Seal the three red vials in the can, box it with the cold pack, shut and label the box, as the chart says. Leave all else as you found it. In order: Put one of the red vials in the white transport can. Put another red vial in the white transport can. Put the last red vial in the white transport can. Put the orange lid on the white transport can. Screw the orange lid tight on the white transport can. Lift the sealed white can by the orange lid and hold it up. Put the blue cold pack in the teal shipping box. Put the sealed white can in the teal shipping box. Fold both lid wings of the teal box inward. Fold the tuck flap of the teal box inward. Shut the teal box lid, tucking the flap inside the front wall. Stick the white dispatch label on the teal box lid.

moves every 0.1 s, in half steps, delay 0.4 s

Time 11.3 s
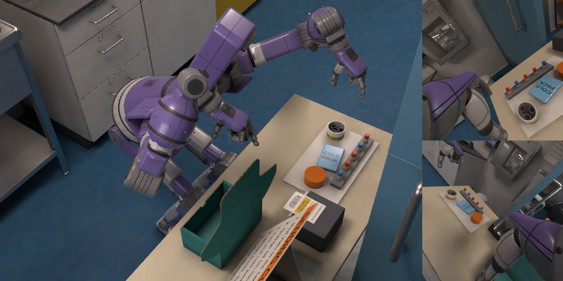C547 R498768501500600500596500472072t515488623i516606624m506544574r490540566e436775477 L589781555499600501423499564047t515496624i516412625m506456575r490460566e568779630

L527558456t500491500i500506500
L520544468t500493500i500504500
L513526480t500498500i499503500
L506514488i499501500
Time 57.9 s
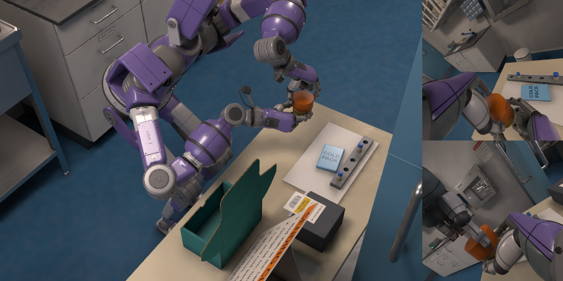C547 R549785547570526567569500428032t514515624i514579625m506545563r490543556e443796487 L550775547500600500400500508036t516488624i515418625m506456563r490458556e551722620

L500502500499602503500
L500502500499600503500
L500502500499602503500t501467493m500499500r500499500
L500502500499602503500e508538503
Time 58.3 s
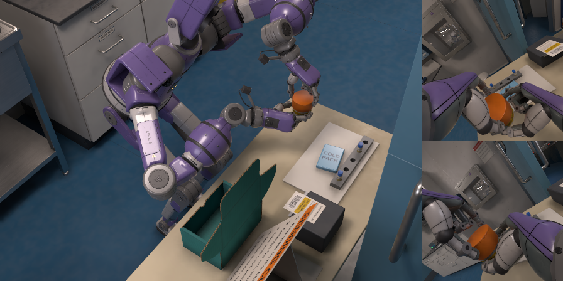C547 R549785547570526567569500428033t515515624i514579625m506545563r490543556e443795487 L550775547501600501428500569036t516488624i515418625m506456563r490458556e559736637

L500502500498604501500
L500502500500602500500
L500502500500604500500
L500502500500604500500e503514423
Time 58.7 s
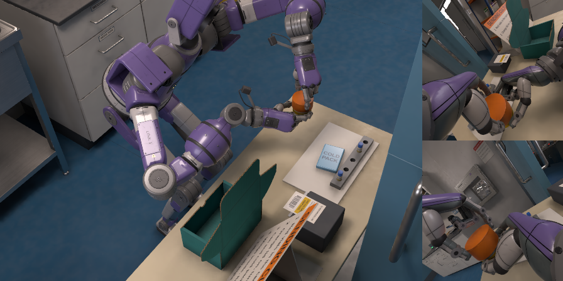C547 R549785547570526567569500428033t515515624i514579625m506545563r490543556e443796487 L550775547500600501494499600036t515488624i515418625m506456563r490457556e562746642

L498502501500602500500
L498502501500600500500e490496411
L497502499502580499500
L499500498502556499500
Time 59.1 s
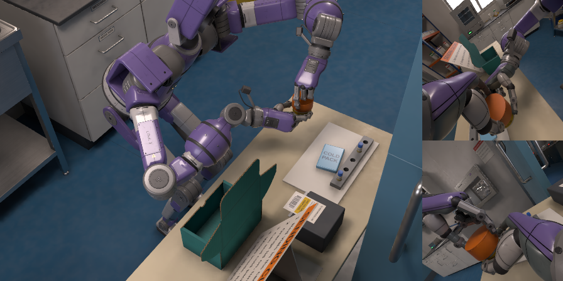C547 R549785547570526567569500428033t515515624i514579625m506545563r490543556e443796487 L550775548500600500565500576037t515488624i515418625m506455563r490457556e563752631

L498500501502544499500
Rt503535491 L499502503502540499500e489492463
L500502500501540497500
L500500500501540497500e486476467
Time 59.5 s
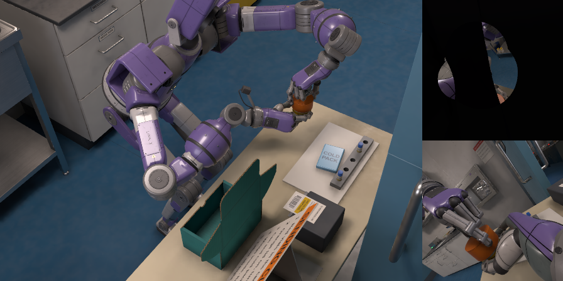C547 R549785546570526567569500428033t515514624i514579625m506545563r490543556e443796487 L550775547499600499598501518037t515489624i515418625m506455563r490457556e561751615

L500502500501540497500e486470471
L498500501502540499500e480454476
L498500501502540499500e475438476
L500498500501540497500e469432477
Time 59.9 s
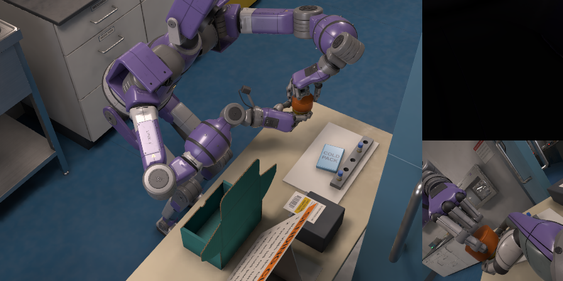C547 R549785547570526567569500428033t514514624i514579625m506545563r490543556e443795487 L550775548499600499600501492037t515489624i516418626m506455563r490457556e558749608

L500500500501542497500e464436471
L501500502501540497500t497465492e460438473
L502500504501532497500e467452478
R500500500500500500500 L500500500500490500500e512518510
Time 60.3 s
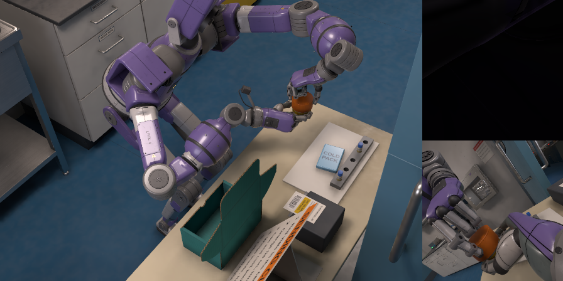C547 R549785547570526566569500427033t515514624i514579625m506545563r490543556e443796487 L550775547499600500592501460037t518489625i515419625m506455563r490457556e553738603

Lt493465491
Lt492465492
hold
Rt501536490i505469492
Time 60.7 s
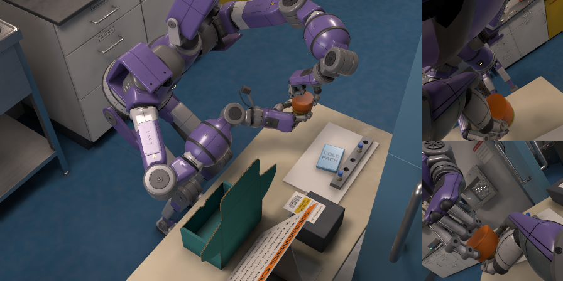C547 R549785546571526565568500427033t516514625i514578625m506545563r490543556e444796488 L549775547500600500585500448037t520489625i513419625m506455563r490457556e549731600

L500500500500506500500e494492496
L500500500502518499500e480474485
L498500501502528499500e468460475
L498500501500532500500e465460475
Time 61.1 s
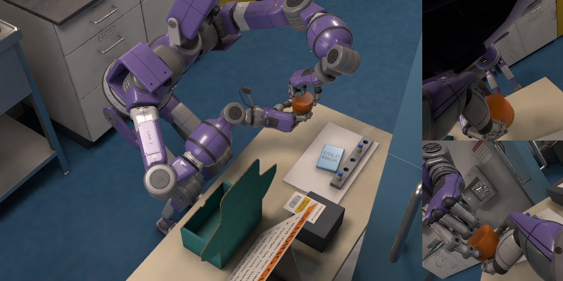C547 R549785546571526565568500426033t516514625i514578625m506545563r490543556e444796488 L550775547500600500588500452037t517489625i514419625m506455563r490457556e551734601

L500500500500528500500t492465492i506533492e469470477
L500500500500518500500
Lt489465491
hold
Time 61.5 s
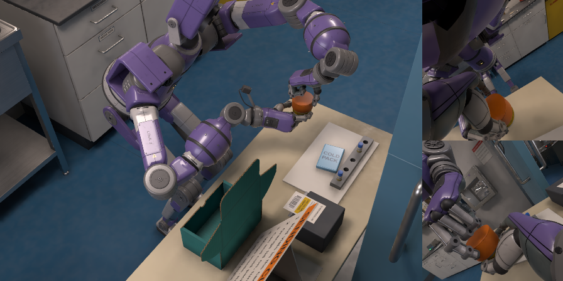C547 R549785546571526565567500426033t516514625i515578625m506545563r490543556e444796488 L550776547500600500579500439037t520489625i513419625m506455563r490457556e545727597

hold
Rt500522496i502480497
Rt500504500i500497500
Rt500499500i500501500
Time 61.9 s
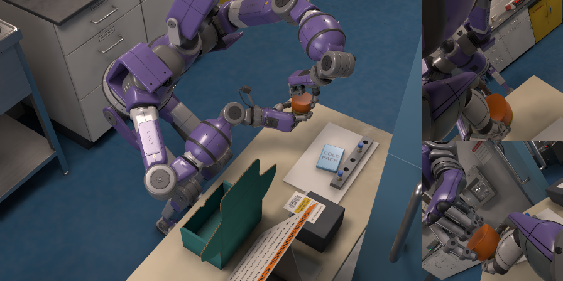C547 R549785547571526565567500426032t515515624i516578625m506545563r490543556e444796488 L550775547500600500575500434037t515489625i515419625m506455563r490457556e543725596

Rt500499500i500502500 Lt497466492
Rt500499500i500502500 L500500500t505467493
Rt500498500i500502500 Lt510467494
Rt500492499i500507500m500499503r500499503
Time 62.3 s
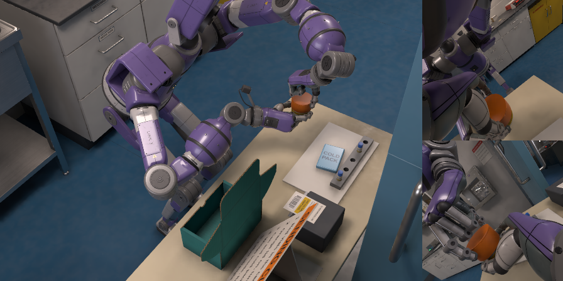C547 R549785547571526565568500426035t515513625i515579625m506545562r490543556e444796488 L550776547500600500575500434036t507488624i518419626m506455563r490457556e543725596

Rt500490499i500510500m500499505r500497506 Lt511467493
Rt500493500i500507500m500498509r500498507
Rt500498500i500502500m500499508r500498506 Lt509466493
Rt500498500i500502500m500500506r500500505 L504498503500484500500
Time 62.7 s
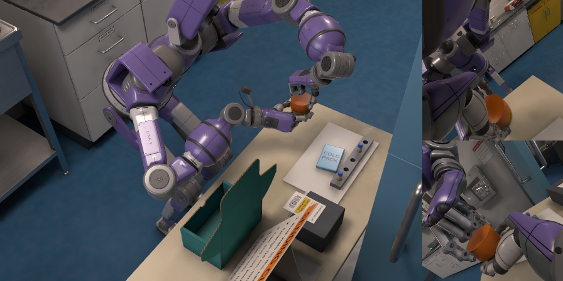C547 R549785546570526566568500427039t515510625i515583625m506545563r490543556e443796487 L550776547500600500574500433036t507488624i519419626m506455563r490457556e543725596

Rt500497500i500503500 L511498513500446500500e538518546
Rm500501503r500500502 L524496526500412500500t507465492i500533492e563536589
Rm500500501 L540492545500398500500e569544620
R502498499495498504500 L551490560500396500500e561548635
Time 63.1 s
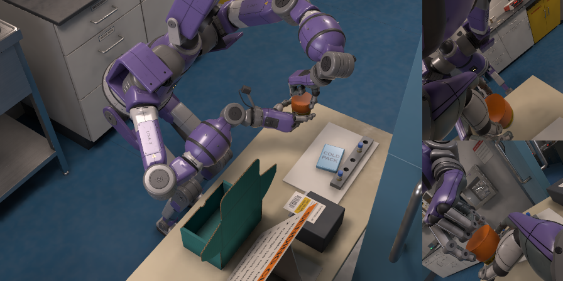C547 R549785546570526566568500427048t515503624i515590625m506543572r490540563e443796487 L550776547500600500575500434037t511489624i519419626m506455563r490457556e544725596

R507496492480494514500 L563488570500394500500e545548647
R516496488465490524500 L568486576498396501500e525542648
R522496485454486533500 L568486576498398501500e505532640
R524494482444482540500 L565486575500396500500e493534632
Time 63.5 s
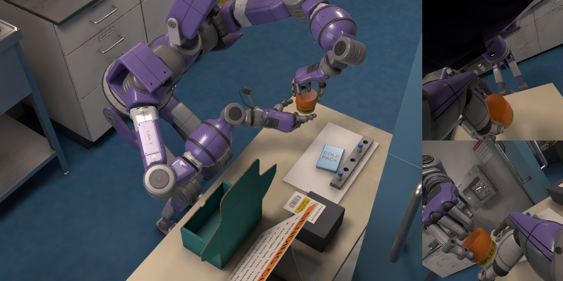C547 R549785547570526566569500427053t515500624i515593625m506544575r490540566e444795487 L556775554501600501600499490037t514489624i517419626m506455563r490457556e557733619

R524492482440482542500 L556488566500398500500e480524619
R526494481441482544500 L549490554500398500500e473518604
R525496483441482544500 L534492539500398500500e474522584
R528502480440482542500 L520496524500398500500e478526564
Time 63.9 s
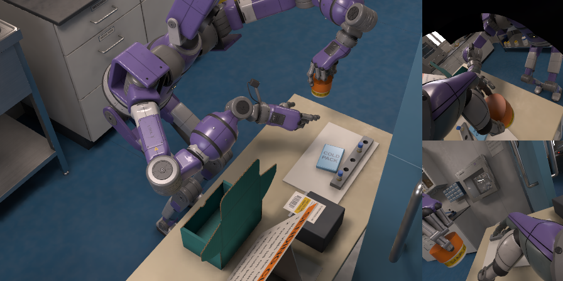C547 R553786543553562558576494436053t515500624i515593625m506544574r490540566e453775483 L572772572501600501571499570037t515489624i517419626m506455563r490457556e560741649

R534514474440482542500 L510498511498398501500e481518547
R542532467446482540500 L501498502498396501500e487508528
R546552458464488526500 L499498498500398500500
R546566453479494512500 L499500498499412498500e504494489
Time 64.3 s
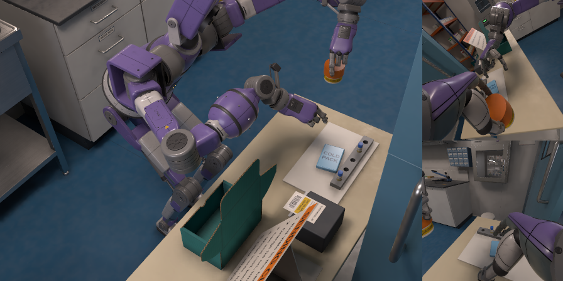C547 R557786538526591533585494447053t515500624i515593625m506544574r490540566e467755489 L579770580500600501513499599037t515489624i517419626m506455563r490457556e554746667

R539566457491498504500 L501498497499452498500t505465492i502533492
R530554465
R520540477 L500500500500498500500
R511526486 L498500501
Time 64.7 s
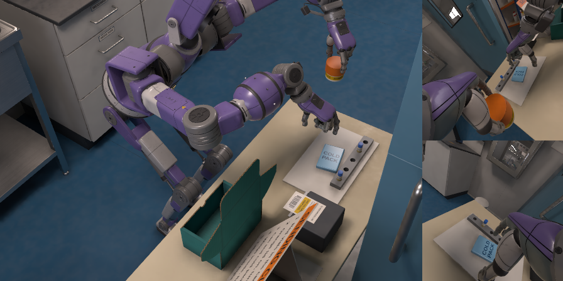C547 R566797528500600501591501458053t515500624i515593625m506544574r490540566e479752497 L580770581500600500436500577037t515489624i517419626m506455563r490457556e553746670

R505512493
Lt501465492
hold
hold
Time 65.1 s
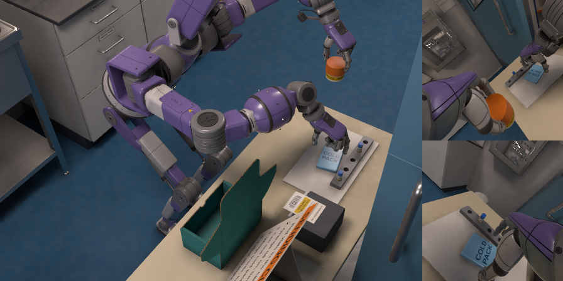C547 R571806522499600500591501458053t515500624i515593625m506543574r490540566e481758498 L580770581500600500431500573037t518489625i516419625m506455563r490457556e553746670

R495512504499500498500
R490524507499498498500
R492526506
R495524503 Lt500465492
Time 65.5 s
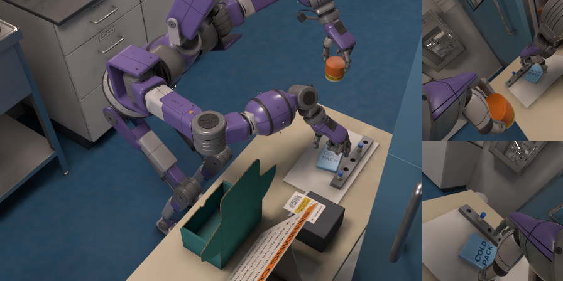C547 R571806522499600500591501458053t515500624i515593625m506543574r490540566e481758498 L580770581500600500431500573037t518489625i516419625m506455563r490457556e553746670

R493516503
R489508505
R487502506
R487502506
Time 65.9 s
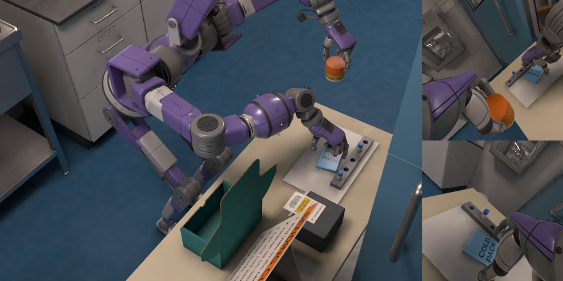C547 R570811523500600500591500459053t515500624i515593625m506543574r490540566e480761497 L580770581500600500431500573037t518489625i516419625m506455563r490457556e553746670

R495500503
R504498498
hold
R502498499i500498501
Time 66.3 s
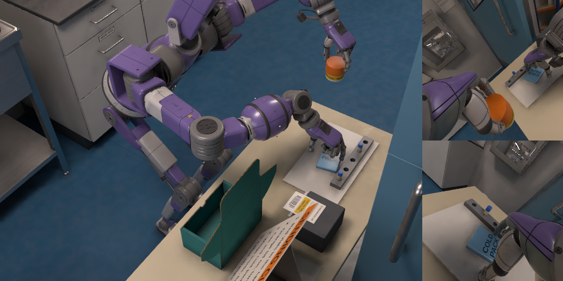C547 R567812524501600500591499459054t515500624i515594625m506544574r490540566e479761496 L580770581500600500431500573037t516489624i516419625m506455563r490457556e553746670

hold
Ri499499500
R503500501
R511494508
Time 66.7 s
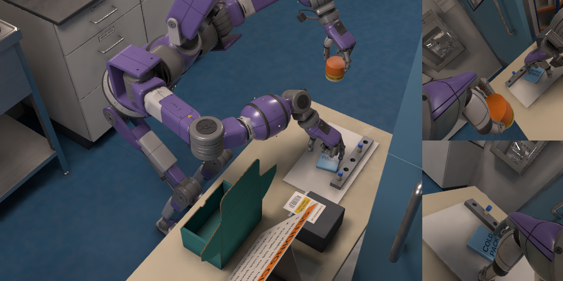C547 R568812524500600500591500459053t515500624i515593626m506543574r490540566e479761496 L580770581500600500431500573037t516489624i516419625m506455563r490457556e553746670

R520488519i500501500
R528488531e526488525
R532496533e531492532
R523508524e523502524
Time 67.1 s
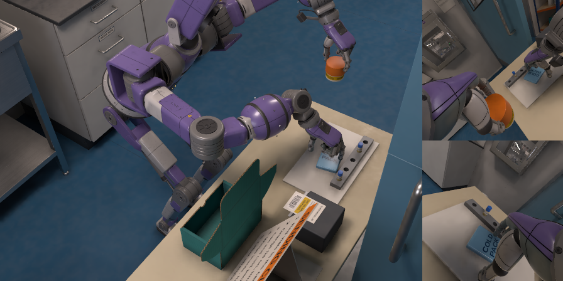C547 R568811525500600500591500459053t515500624i514592625m506543574r490540566e480761497 L580770581500600500431500573037t516489624i516419625m506455563r490457556e553746670

R511520513e510510511
R504524503
R500520500
R493510503502498499500
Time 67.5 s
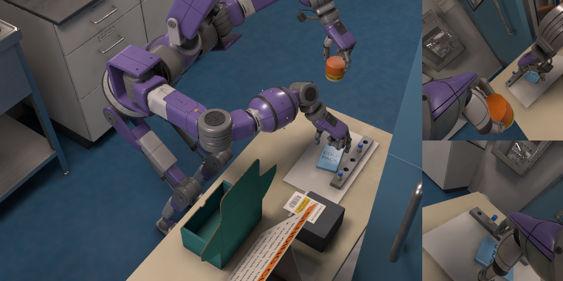C547 R574810531500600500591500459053t515500624i515593626m506543574r490540566e486760503 L580770581500600500431500573037t516489624i516419625m506455563r490457556e553746670

R485504505502496499500
R480500505500496500500
R483500502500494500500
R493500490500492500500
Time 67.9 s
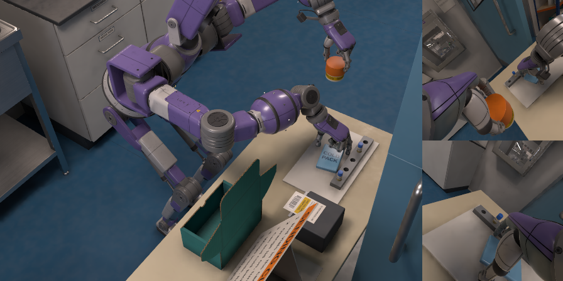C547 R574814532500600500591500460053t515500624i515593626m506543574r490540566e486762503 L580770581500600500431500573037t516489624i516419625m506455563r490457556e553746670

R499500474500492500500
R496500469500492500500
R491500469500494500500 Lt501465492
R491500471500496500500
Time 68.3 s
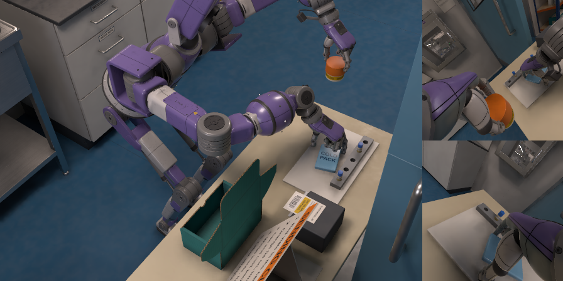C547 R571814531501600500593500464054t515500624i515593625m506543574r490540566e483762500 L580770581500600500431500573037t516489624i516419625m506455563r490457556e553746670

R492500475500496500500
R495500485
R497500495
hold
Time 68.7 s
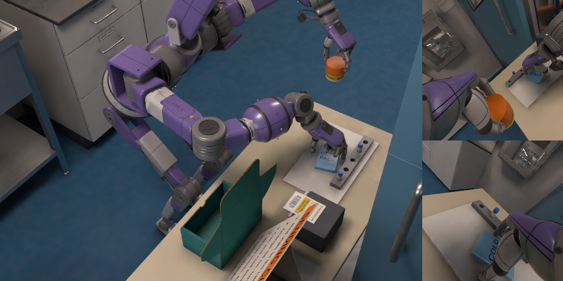C547 R569814524501600500595499468054t515500624i515593626m506543574r490540566e479763497 L580770581500600500431500573037t515489624i516419625m506455563r490457556e553746670

hold
R502502499500504500500t500502500i500498500
R502502499500506500500t500505501i501496501
Rt500503500i500499500
Rt500505500i500497500
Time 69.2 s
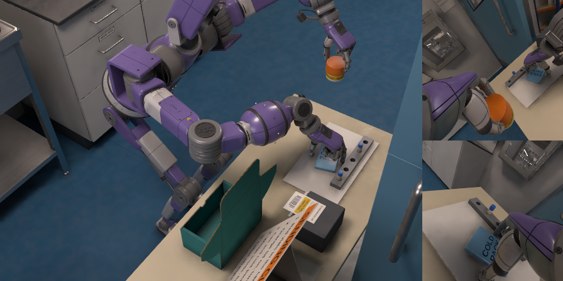C547 R569814523501600500595499469054t515500624i515593626m506543574r490540566e478763495 L580770581500600500431500573037t515489624i516419626m506455563r490457556e553746670

R499500498
Rt500504500i500497500
Rt500504500i500497500
Rt500504500i500497500
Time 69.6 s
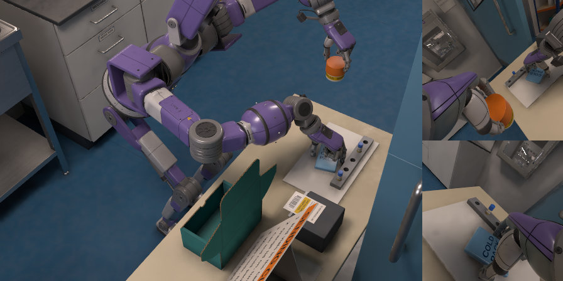C547 R569815523501600500594499467045t515506624i515589626m506543574r490540566e478763496 L580770581500600500431500573037t515489624i516419626m506455563r490457556e553746670

Rt500504500i500497500
Rt500504500i500502500
Rt500503500i500498500
Rt500510500i501489500m500500498r500500498
Rt501518498i502481499m500500497r500500497
R500498500t501520498i502480499m500500497
R500490500t501522497i501481498m500500497r500500497e500488500
R498480501i501480498m500500497r500500497e496482497
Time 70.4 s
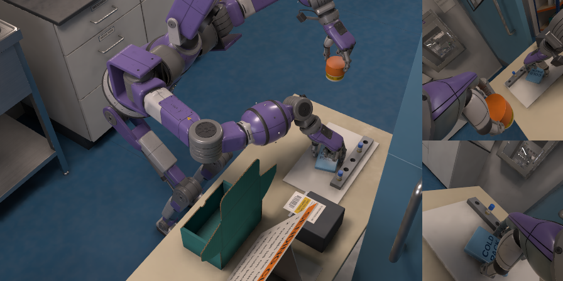C547 R569815523501600500594500467040t515510624i515587626m506544574r490540566e478763496 L580770581500600500431500573037t515489624i516419626m506455563r490457556e553746670

R491462500m500500497e493476495
R485444501m500500497r500500497
R480424501
R473416500501502502500m500500497r500501497 L500500500
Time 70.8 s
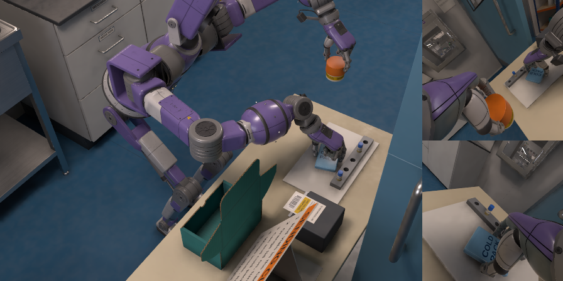C547 R569813523501600500594499467038t515511624i515586626m506544570r490540562e478761496 L580770581500600500431500573037t515489624i516419626m506455563r490457556e553746670

R458418500501506502500
R441428502500510500500t502521497m500500497r500501498e464456482
R422446500500514500500e449462473
R411468499501518502500e448476474
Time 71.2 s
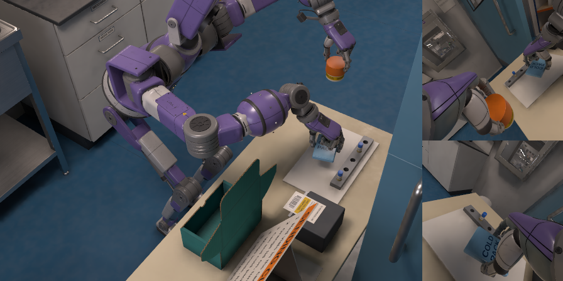C547 R564796523501600500594500466038t515511624i515586626m506544566r490541558e475754494 L580770581500600500431500573037t515489624i516419626m506455563r490457556e553746670

R404482500501520502500m500501499r500501499e445484473
R402492501499522503500e446488475
R407494501499520503500e447488479
R418496500501518502500e455488486
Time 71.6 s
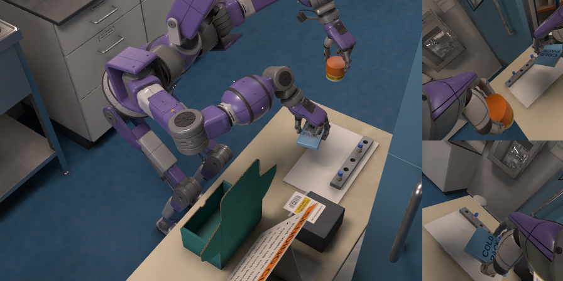C547 R549786523501600500590499457038t515512624i515586626m506544564r490542557e465747489 L580770581500600500431500573037t515489624i516419626m506455563r490457556e553746670

R440498500501514502500
R458498500501510502500
R480500501
R494500501
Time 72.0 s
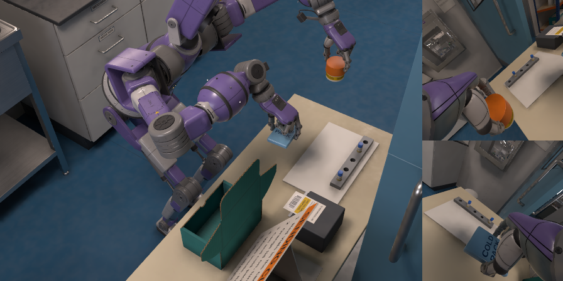C547 R530785523501600500583499444039t515511624i515586626m506545563r490542556e454744484 L580770581500600500431500573037t515489624i516419626m506455563r490457556e553746670

R500500500 Lt504466492
hold
hold
B499498500
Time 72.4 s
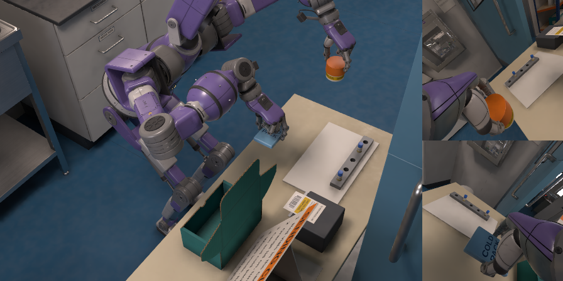C547 R524784523500600500581500441039t515512624i515586626m506545563r490542556e451744483 L580770581500600500431500573037t515489624i516419626m506455563r490457556e553746670

B497494500
B495489500
B494484500
B492480500
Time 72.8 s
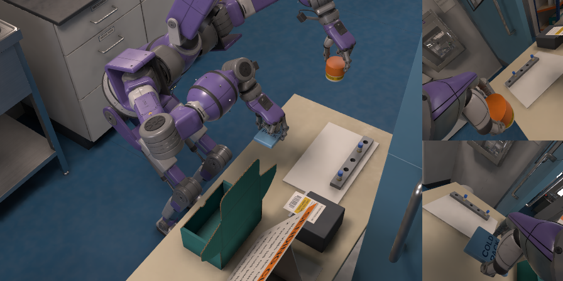C547 R524784523500600500581500441039t515512624i515586626m506545563r490542556e451744483 L580770581500600500431500573037t516489624i516419626m506455563r490457556e553746670

Lt501465492 B490477500
B488474500
B487470501
B486467501
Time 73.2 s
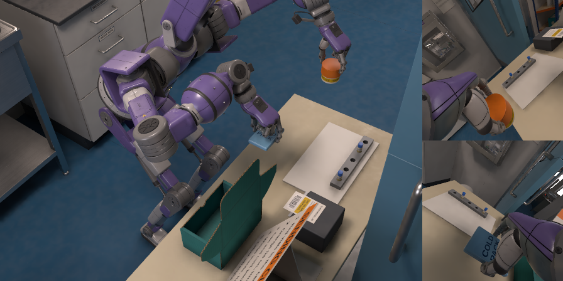C547 R517784519500600500581500441039t515512624i515586626m506545563r490542556e445744480 L573770577500600500431500573037t516489624i516419626m506455563r490457556e547746666

B486466500
B485463500
B484463500
B484462501
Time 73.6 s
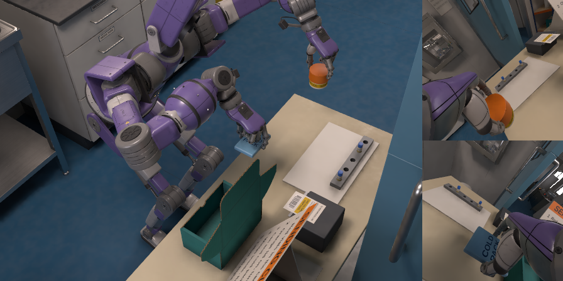C547 R505784512500600500581500441039t515512624i515586626m506545563r490542556e434744473 L561770570500600500431500573037t515489624i516419626m506455563r490457556e535746660

B484462501
B484463500
B484463500
B485464500
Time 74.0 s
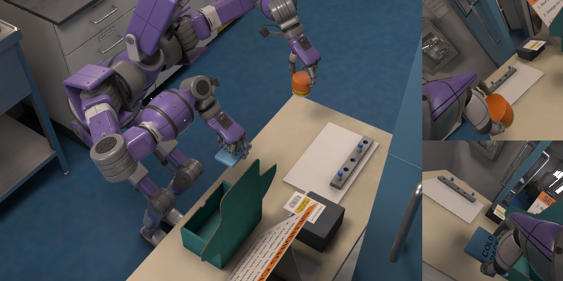C547 R490784503500600500581500441039t515512624i515586626m506545563r490542556e419744464 L545770561500600500431500573037t515489624i516419626m506455563r490457556e520746651

B486467501
B487470501
B488473500
B489475500
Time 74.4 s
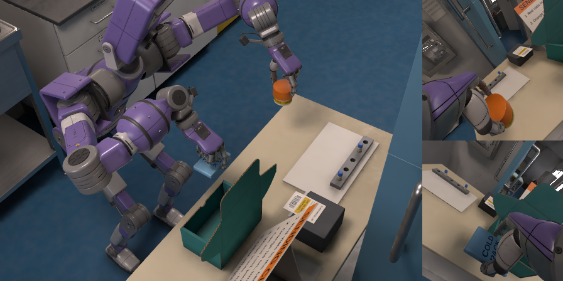C547 R477784495500600500581500441039t515512624i515586626m506545563r490542556e404744455 L532770553501600500431500573037t515489624i516419626m506455563r490457556e505746642

B491479500
B493483500
B495487500
B497492500
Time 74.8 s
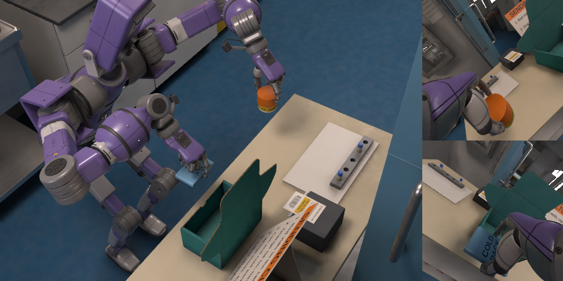C547 R465784488500600500581500441039t515512624i515586626m506545563r490542556e393744449 L520770546501600500431500572037t515489624i516419626m506455563r490457556e494746635

B498496500
Rt503520497i501480498r500501500
hold
hold
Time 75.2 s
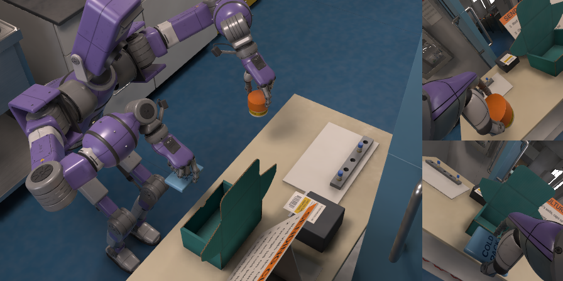C547 R460784485500600500581500441039t515512624i515586626m506545563r490542556e387744445 L516770544501600500431500572037t515489624i516419626m506455563r490457556e489746632

hold
hold
R518502482t500521497
R538506464
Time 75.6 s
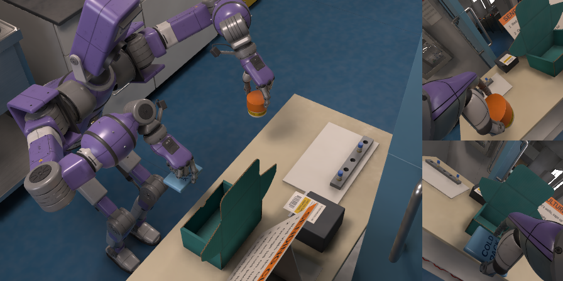C547 R460784485500600500581500441039t517511624i515586626m506545563r490543556e387744445 L516770544500600500431500572037t515489624i516419626m506455563r490457556e488746632

R553512448
R560514440
R562512439e515510504
R564512438t499520497e520506506
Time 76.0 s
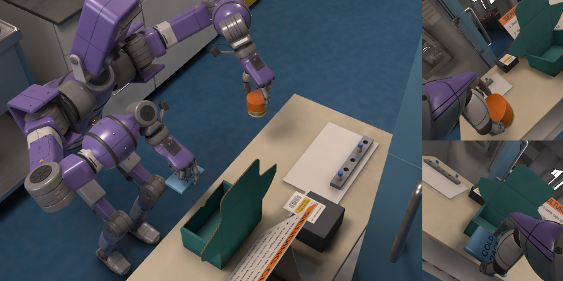C547 R465785480500600500581500441039t517511624i515586626m506545563r490543556e388745445 L515770544500600500431500572037t515489624i516419626m506455563r490457556e488746632

R558510441
R553510448
R541508460
R526504476
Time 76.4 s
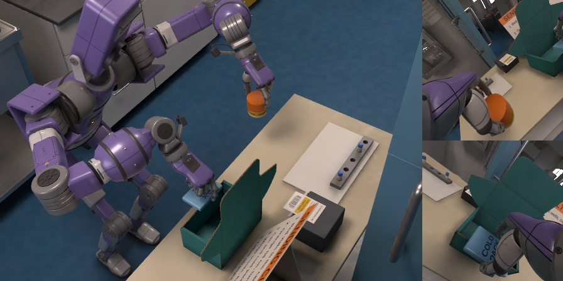C547 R477788469499600501581501441039t517512624i515586626m506545563r490543556e391748446 L515770544500600500431500572037t515489624i516419626m506455563r490457556e488746632

R512500488
hold
hold
hold
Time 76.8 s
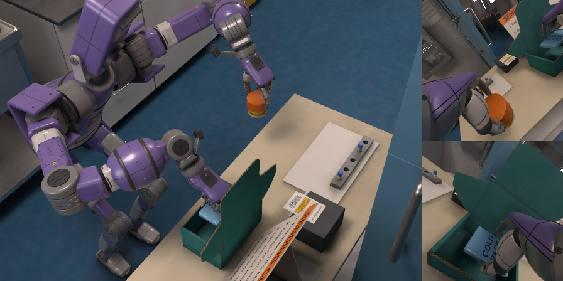C547 R486790460500600501581501441039t515511624i515586626m506545563r490543556e395750447 L515770544500600500431500572037t515489624i516419626m506455563r490457556e488746632

R501518502
R501538502
R500552500
R500558500e498522496
R500562500e499520498
